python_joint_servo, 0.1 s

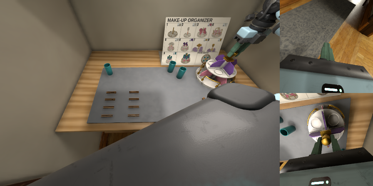R joints 68 91 -28 79 -91 101 7, 380 -675 993, 1 0 -100, -32 -95 0, 28. L joints 30 19 -114 39 -85 45 -155, -161 268 388, -82 0 -57, 0 100 0, 0. Torso joints 397. Base. Head -25 56. Camera 181 -29 1289, 51 -24 -83, -42 -91 0
right.servo_j([1.180, 1.592, -0.496, 1.381, -1.592, 1.769, 0.121])
right.gripper.move(0.028)
left.servo_j([0.521, 0.325, -1.986, 0.680, -1.482, 0.784, -2.708])
left.gripper.move(0.000)
torso.move(0.397)
base.move(0.000, 0.000, 0.000)
head.move(-0.437, 0.977)

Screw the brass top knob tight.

right.servo_j([1.173, 1.585, -0.480, 1.372, -1.596, 1.772, 0.596])
right.gripper.move(0.000)
left.servo_j([0.521, 0.325, -1.986, 0.682, -1.482, 0.784, -2.706])
